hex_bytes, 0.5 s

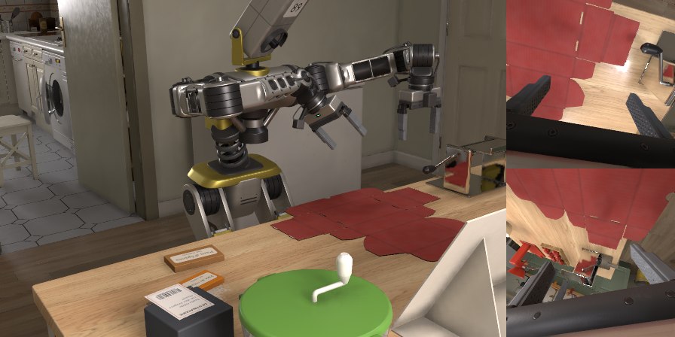R 245 417 1642, 65 76 5, -59 46 67, 110. L 442 408 1649, 0 100 0, 84 0 54, 110. Base. Camera 1397, -1 29 96, 100 3 0

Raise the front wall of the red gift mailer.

A86B7E67A5E2C8CA05000800800800800800800000800800800
